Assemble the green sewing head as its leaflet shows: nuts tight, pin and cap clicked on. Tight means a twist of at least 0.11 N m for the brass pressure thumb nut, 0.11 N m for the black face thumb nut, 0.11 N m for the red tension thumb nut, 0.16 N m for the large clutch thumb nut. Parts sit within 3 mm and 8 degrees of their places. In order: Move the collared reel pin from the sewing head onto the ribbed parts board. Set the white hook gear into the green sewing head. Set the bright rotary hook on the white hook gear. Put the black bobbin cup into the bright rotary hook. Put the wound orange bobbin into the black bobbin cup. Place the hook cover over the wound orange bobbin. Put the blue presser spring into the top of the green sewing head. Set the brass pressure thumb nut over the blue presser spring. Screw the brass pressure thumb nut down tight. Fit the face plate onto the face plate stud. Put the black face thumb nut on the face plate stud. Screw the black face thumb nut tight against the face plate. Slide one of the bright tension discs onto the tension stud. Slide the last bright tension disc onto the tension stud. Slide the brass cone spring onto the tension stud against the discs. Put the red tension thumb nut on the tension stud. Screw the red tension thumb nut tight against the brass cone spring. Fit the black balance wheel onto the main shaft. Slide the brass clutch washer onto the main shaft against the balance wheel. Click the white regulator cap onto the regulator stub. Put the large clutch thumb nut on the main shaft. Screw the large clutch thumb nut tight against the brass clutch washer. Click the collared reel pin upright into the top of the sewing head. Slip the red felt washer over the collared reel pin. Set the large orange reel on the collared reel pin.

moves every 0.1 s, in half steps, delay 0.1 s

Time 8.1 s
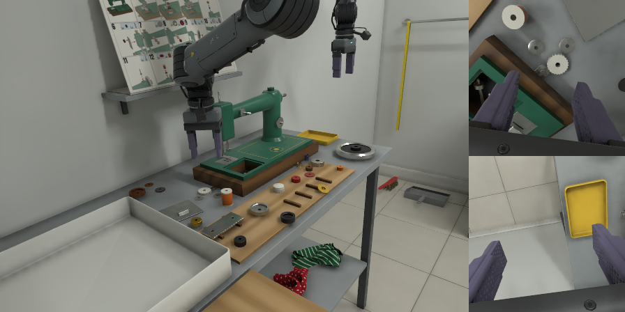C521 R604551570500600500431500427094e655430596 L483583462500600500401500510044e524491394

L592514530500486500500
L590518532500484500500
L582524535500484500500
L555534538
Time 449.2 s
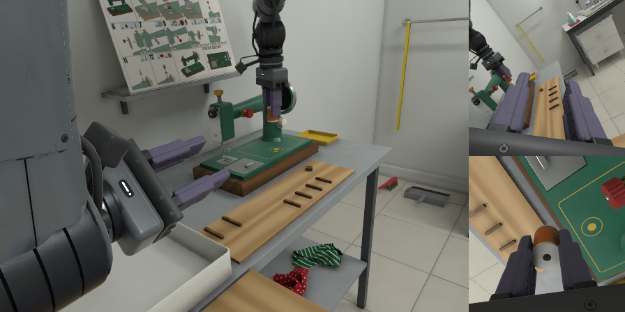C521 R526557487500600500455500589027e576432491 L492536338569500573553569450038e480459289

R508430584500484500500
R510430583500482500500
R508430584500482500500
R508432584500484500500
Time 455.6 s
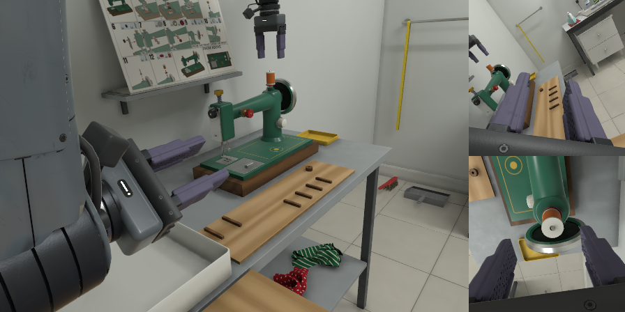C521 R534527533501600501427500568073e584412500 L492536338569500573552569450038e480459289

R551492436
R554492431
R554494431
R547496438
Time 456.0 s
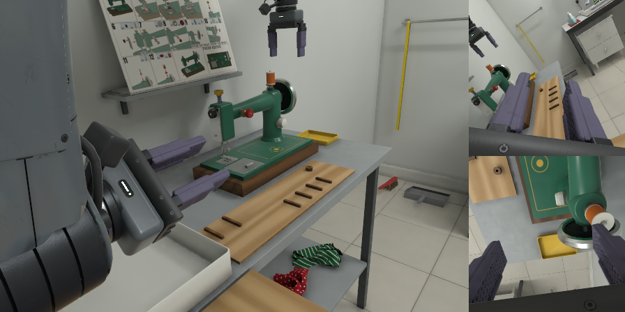C521 R546525519500600501427500568094e601407504 L492536338569500573552569450038e480459289

R537496451e555510504
R519498474
R507500491
hold
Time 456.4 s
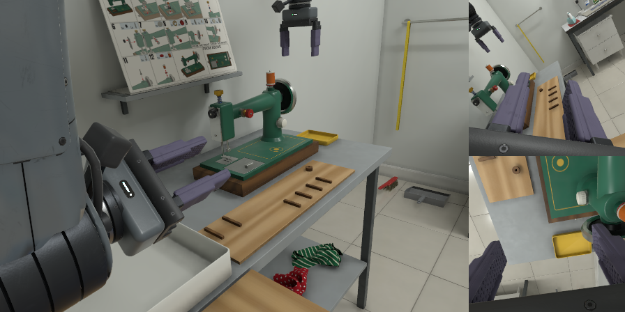C521 R551524512500600501427500568094e608408505 L492536338569500573552569450038e480459289

hold
hold
hold
hold
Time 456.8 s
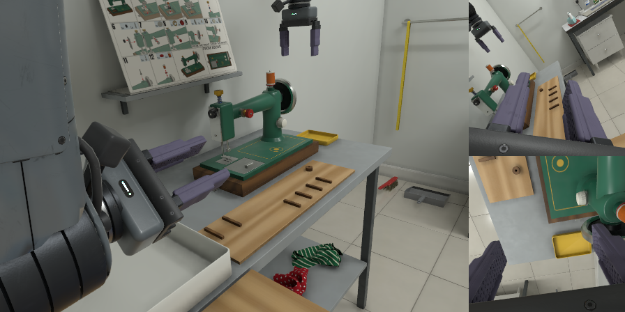C521 R551524512500600501427500568094e608408505 L492536338569500573552569450038e480459289

hold
hold
hold
hold
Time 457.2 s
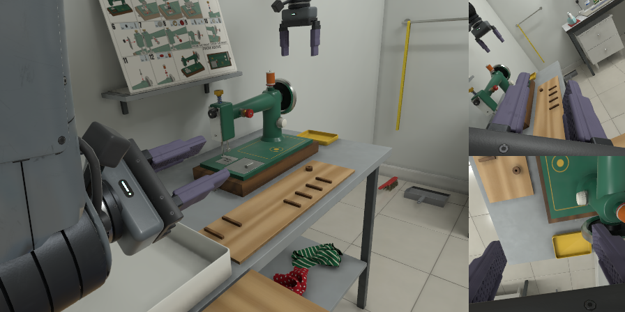C521 R551524512500600500427500568094e608408505 L492536338569500573552569450038e480459289

done
